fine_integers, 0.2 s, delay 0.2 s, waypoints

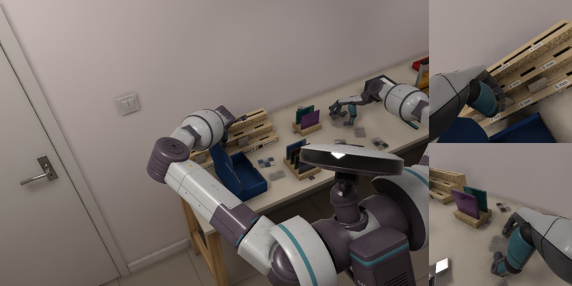R 817 -544 11, -12 44 -89, 97 24 -1, 32, tips 24 22 137, 24 94 138, 8 54 93. L 880 71 94, -10 1 -99, -99 -4 10, 2, tips 22 -46 153, 30 -67 155, 5 -68 154. Base. Camera -408 533 1361, 70 -23 -67, -41 -91 -11
81737,-54390,1130,-16889,-21475,-3950,3228,2430,2152,13695,2400,9417,13833,825,5423,9290,88049,7058,9376,22164,-21305,-1216,152,2156,-4569,15286,3033,-6697,15452,535,-6824,15434,0,0,0

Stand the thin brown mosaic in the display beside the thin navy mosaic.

81723,-54380,219,-16890,-21475,-3953,3274,2374,2091,13745,2396,9431,13837,827,5420,9297,88102,7169,8648,22121,-21276,-1175,0,2257,-6068,14781,2946,-5690,15073,575,-6317,15216,19,5,0
